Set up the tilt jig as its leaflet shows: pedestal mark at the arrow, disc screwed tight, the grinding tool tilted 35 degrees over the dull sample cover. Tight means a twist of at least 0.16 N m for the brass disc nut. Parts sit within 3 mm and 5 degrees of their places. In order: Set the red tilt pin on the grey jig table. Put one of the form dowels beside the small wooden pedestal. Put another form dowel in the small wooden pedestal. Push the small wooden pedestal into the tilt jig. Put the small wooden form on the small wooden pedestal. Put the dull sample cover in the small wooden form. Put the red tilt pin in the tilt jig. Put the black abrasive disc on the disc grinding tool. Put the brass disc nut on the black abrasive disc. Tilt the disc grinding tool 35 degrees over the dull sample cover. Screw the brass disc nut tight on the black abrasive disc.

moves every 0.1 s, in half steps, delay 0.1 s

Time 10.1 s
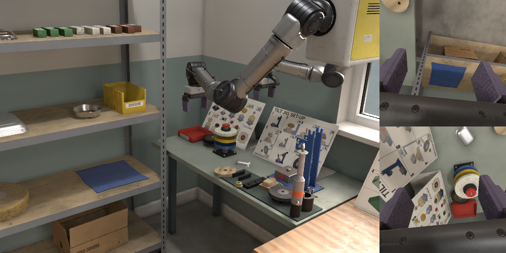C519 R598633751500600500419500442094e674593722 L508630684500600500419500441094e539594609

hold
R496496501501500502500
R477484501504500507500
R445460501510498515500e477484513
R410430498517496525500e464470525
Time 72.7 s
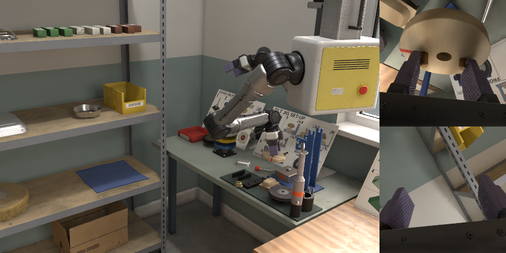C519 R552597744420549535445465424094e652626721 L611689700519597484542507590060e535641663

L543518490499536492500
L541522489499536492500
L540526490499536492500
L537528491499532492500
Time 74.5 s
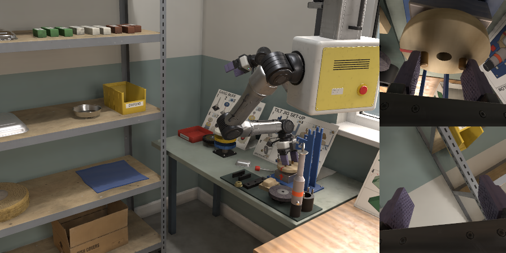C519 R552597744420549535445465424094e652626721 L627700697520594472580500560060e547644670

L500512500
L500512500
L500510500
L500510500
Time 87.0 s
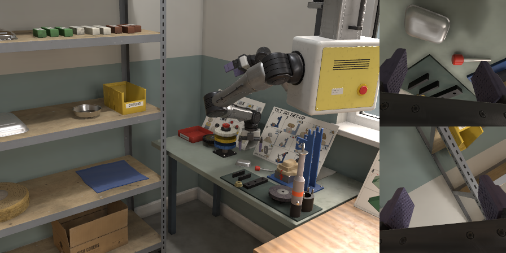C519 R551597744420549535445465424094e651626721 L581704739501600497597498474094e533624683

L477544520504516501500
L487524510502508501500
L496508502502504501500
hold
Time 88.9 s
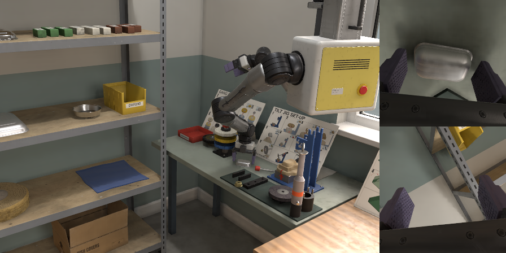C519 R551597744420549535445465424094e651626721 L576720742500600500594500465094e541630684

L500524500
L500514500
hold
L500504500500500500460
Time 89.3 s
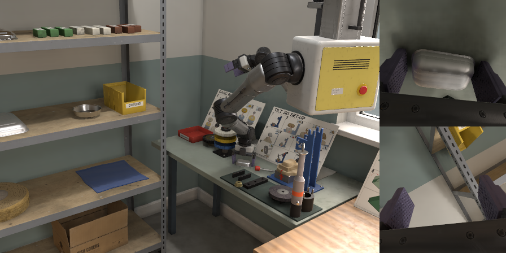C519 R551597744420549535445465424094e651626721 L576723742500600500594500465094e542631684

L500504500500500500460
L500504500500500500460
hold
hold
L501504498500498500460
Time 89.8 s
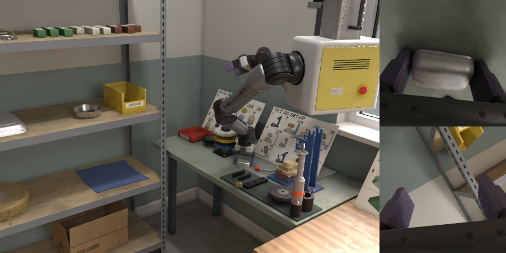C519 R551597744420549535445465424094e651626721 L576723742500600500594500465083e542631684

L501504498500500500490
L501504498500500500490
L501504498500500500490
hold
hold
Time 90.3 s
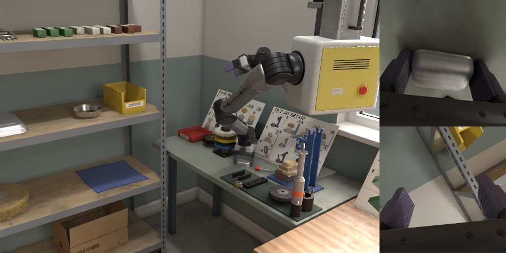C519 R551597744420549535445465424094e651626721 L576723742500600500594500465083e542631684

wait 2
L501480498
L502456497
L508438493500494500500
L517432485499486502500
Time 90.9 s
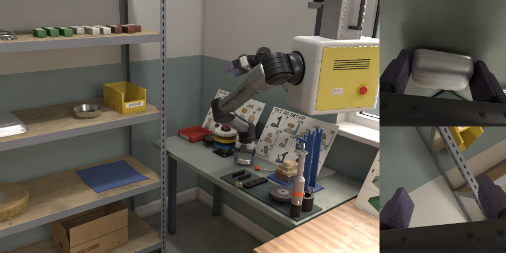C519 R551597744420549535445465424094e651626721 L577715741500600500594500466083e537628683

L533426473500478500500
L545424461500472500500
L552428452500468500500
L557436448498466499500
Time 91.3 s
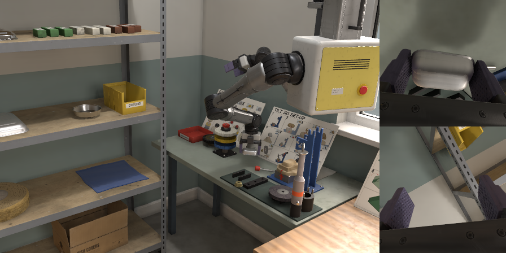C519 R551597744420549535446465424094e651626721 L586700734500600501599501485083e531624681

L562446445498464499500
L567454443499464502500
L569464439499464502500
L569472439500464500500
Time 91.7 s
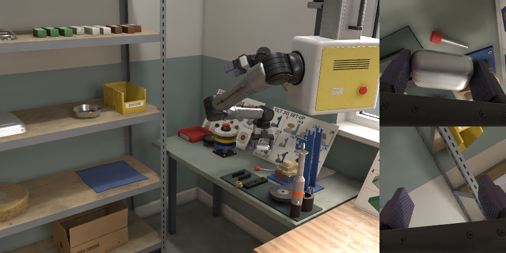C519 R551597744420549535445465424094e651626721 L599690722499600500599501511083e532627679

L568482441498464499500
L565490441498464499500
L565502441500464500500
L561512443500464500500
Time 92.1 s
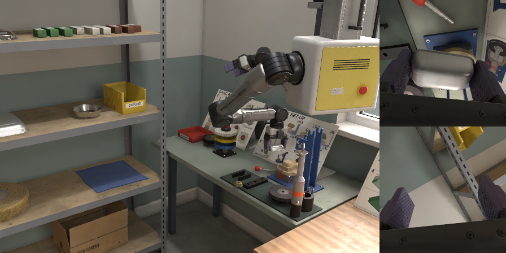C519 R552597744420549535445465424094e651626721 L613687710500600500593500537083e539635677

L557526448500466500500
L550536455500468500500
L538536466500474500500
L528528476500482500500
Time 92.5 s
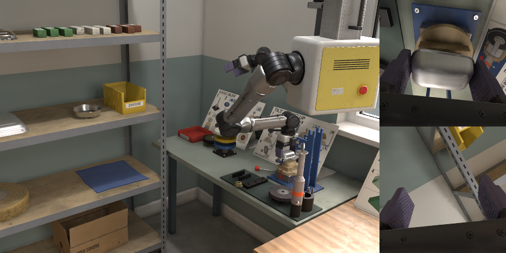C519 R552597744420549535445465424094e651626721 L624694701500600500582501557083e547643672

L513514490
L504504495500498500500
hold
L499500502
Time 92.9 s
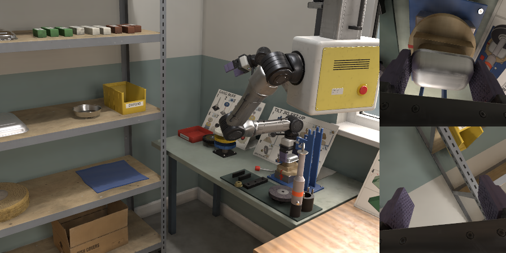C519 R551597744420549535445465424094e651626721 L625696699499600500580501560083e549645670

hold
L500502500
L500502497500500497500
L498506496
L498510499
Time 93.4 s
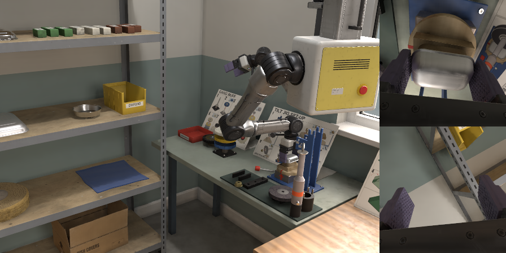C519 R552597744420549535445465424094e651626721 L625696699501600500580500560083e549645670

L500512500
L502512501
L500512500
L498512499
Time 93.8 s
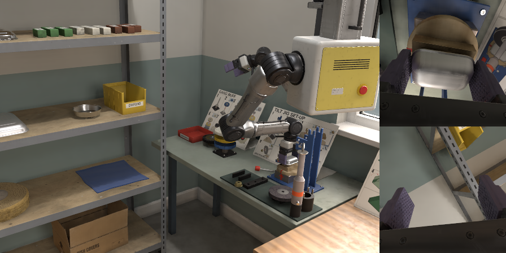C519 R552597744420549535445465424094e651626721 L625699699501600500580500560083e549645669

L500512500
L500512500
L501510498
L501506498
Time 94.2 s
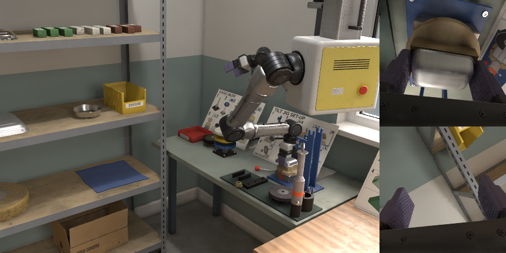C519 R552597744420549535445465424094e651626721 L625701699501600500580500560083e549646669

L500502500
L500502500
hold
L500502500500500500511
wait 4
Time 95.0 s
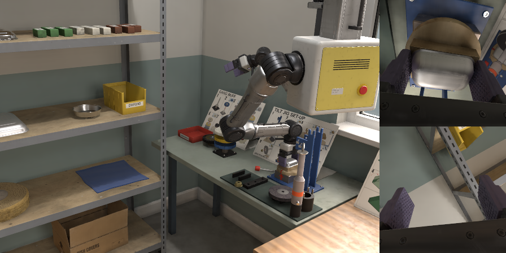C519 R552597744420549535445465424094e651626721 L625701699500600500580500560089e550646669

hold
hold
hold
L500474500
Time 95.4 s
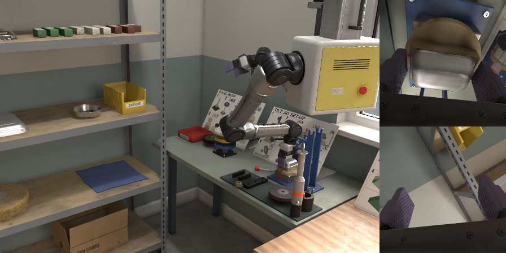C519 R552597744420549535445465424094e651626721 L625702699500600500580500560094e550646669

L499448502500498500460
L488432509500492500460
L477434517500484500460
L461442525500474500500
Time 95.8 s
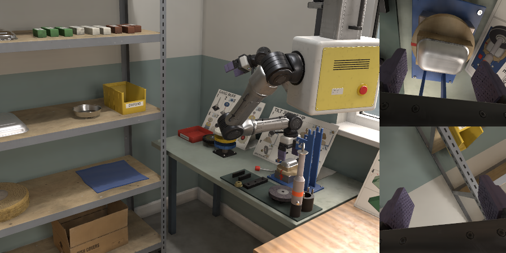C519 R552597744420549535445465424094e651626721 L623689700501600500576500565090e546643671

L448456536500466500460
L438478541500462500464
L434498543500462500500
L432520543500462500500
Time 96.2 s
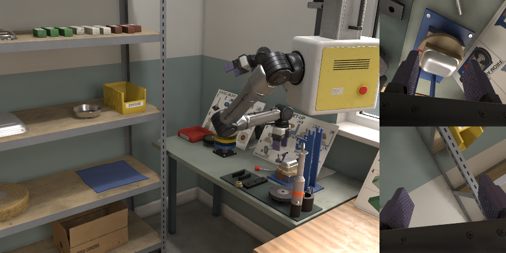C519 R552597744420549535445465424094e651626721 L611684708501600500557500582054e539640669

L430538545500462500500
L433556545500462500500
L437568540500462500500
L445580536500466500500
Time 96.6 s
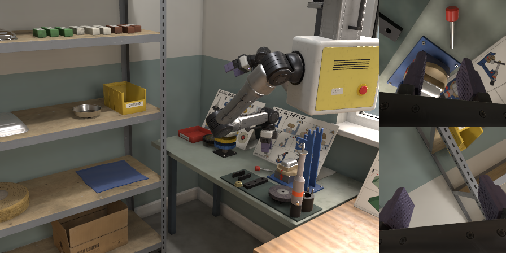C519 R551597744420549535445465424094e651626721 L597694717501600500532500595045e535640664

L454584530502470501500
L469572521502476501500
L479552514500484500500
L491528506
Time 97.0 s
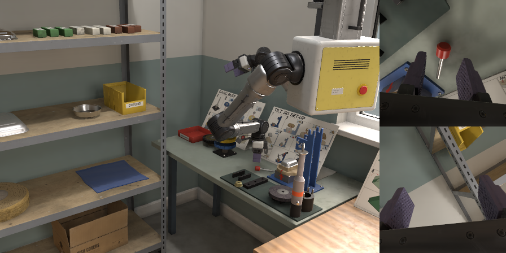C519 R552597744420549535445465424094e651626721 L589709722501600500515500599045e537643662

L498510503502498501500
hold
hold
L500516500
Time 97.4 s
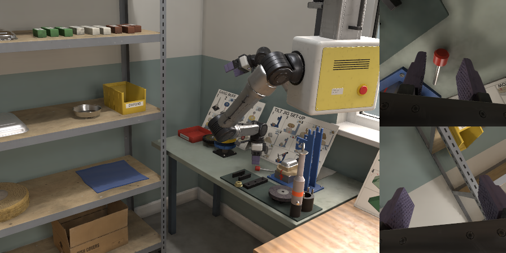C519 R552597744420549535445465424094e651626721 L589710722500600500514500599045e538643662

L500532500500498503500
L501538498
L503534500500500503500
L500530500
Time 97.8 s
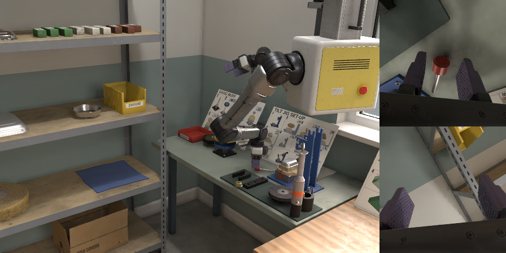C519 R552597744420549535445465424094e651626721 L589717722499600500513500599045e541645662

L500526500
L500516500
hold
L500500500
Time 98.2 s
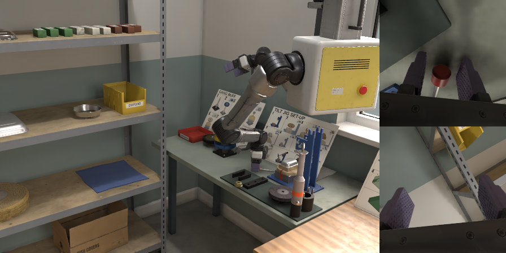C519 R552597744420549535445465424094e651626721 L589721722498600500514500599045e542646662

L500500500500500500460
L500500500500500500460
L500500500500500500460
hold
L500500500500500500460
L500500500500500500465
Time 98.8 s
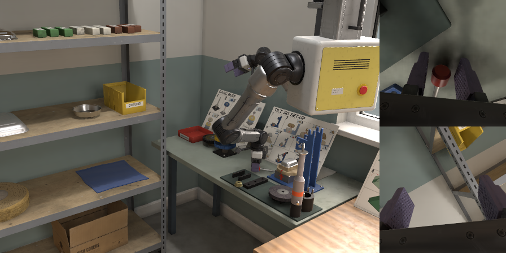C519 R552597744420549535445465424094e651626721 L589721722498600500514500599030e542646662

hold
hold
hold
hold
L500474500
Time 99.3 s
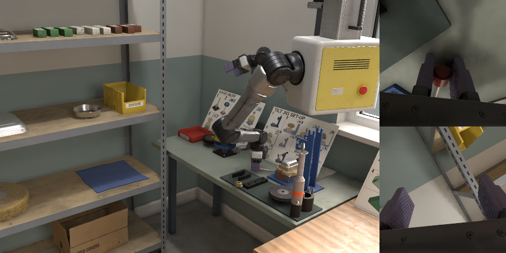C519 R552597744420549535445465424094e651626721 L589721722498600500514500599025e542646662

L500446497498498499500
L500430487494494495500
L502430474487488490500
L506428459479484484500
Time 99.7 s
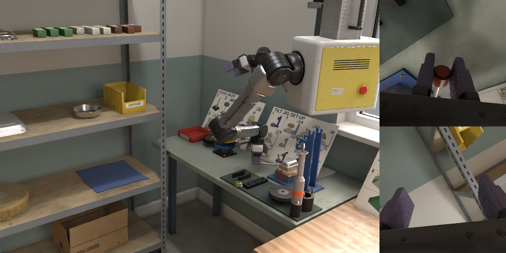C519 R551597744420549535446465424094e651626721 L589708720502600496509503600025e537643661

L508430450475480481500
L506436446473480479500
L505442444472480481500
L504450442469478481500
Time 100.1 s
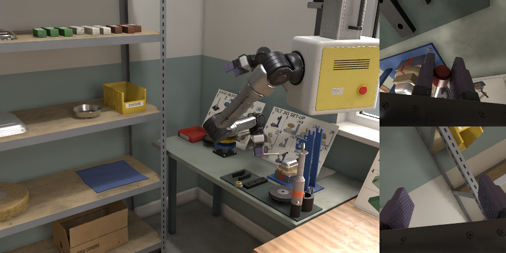C519 R552597744420549535446465424094e651626721 L590694709517596480497521598025e531642655

L505454441468478483500
L506458439468480483500
L506460436469482484500
L506464436468482486500
